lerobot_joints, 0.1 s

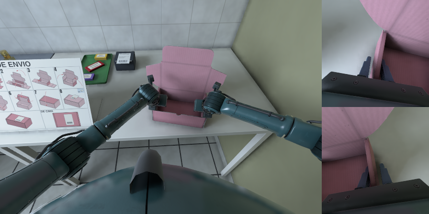R joints 46 42 -70 95 24 -69 72, 544 -239 854, 54 -15 -83, -24 -97 2, 26. L joints 43 1 -53 65 15 -63 36, 600 -18 853, 54 -15 -83, -24 -97 2, 26. Torso joints 472. Base. Head -4 49. Camera 106 -5 1396, 65 -4 -76, -6 -100 0
{"right_j1.pos": 46.0, "right_j2.pos": 41.8, "right_j3.pos": -70.4, "right_j4.pos": 94.8, "right_j5.pos": 24.5, "right_j6.pos": -69.5, "right_j7.pos": 71.9, "right_grip.pos": 24, "left_j1.pos": 43.0, "left_j2.pos": 1.5, "left_j3.pos": -53.4, "left_j4.pos": 64.9, "left_j5.pos": 15.4, "left_j6.pos": -63.4, "left_j7.pos": 36.4, "left_grip.pos": 24, "t1.pos": 471.6, "forward.pos": 0.0, "left.pos": 0.0, "turn_left.pos": 0.0, "pan.pos": -3.7, "tilt.pos": 49.3}

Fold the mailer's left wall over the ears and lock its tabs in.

{"right_j1.pos": 48.7, "right_j2.pos": 43.8, "right_j3.pos": -68.2, "right_j4.pos": 101.0, "right_j5.pos": 31.2, "right_j6.pos": -77.0, "right_j7.pos": 70.3, "right_grip.pos": 24, "left_j1.pos": 44.6, "left_j2.pos": 4.0, "left_j3.pos": -52.5, "left_j4.pos": 74.1, "left_j5.pos": 19.9, "left_j6.pos": -74.3, "left_j7.pos": 35.9, "left_grip.pos": 24, "t1.pos": 473.0, "forward.pos": 0.0, "left.pos": 0.0, "turn_left.pos": 0.0, "pan.pos": -3.7, "tilt.pos": 49.2}
